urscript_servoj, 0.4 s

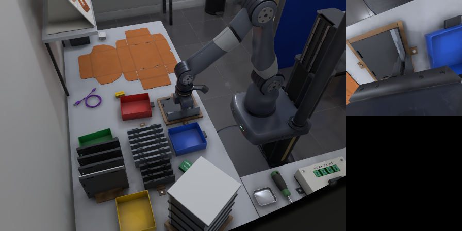R joints -2 25 101 0 55 0, 441 13 45, 0 0 -100, -4 100 0, 7. Torso joints 390. Base. Camera 686 800 969, -16 -64 -76, -97 25 -1
servoj([-0.0336, 0.4352, 1.7565, 0.0003, 0.9541, -0.0018])
rq_move(239)
set_torso([0.390])
set_base([0.000, 0.000, 0.0000])

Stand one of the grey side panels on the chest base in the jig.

servoj([-0.0342, 0.4367, 1.7623, 0.0025, 0.9398, -0.0031])
rq_move(204)
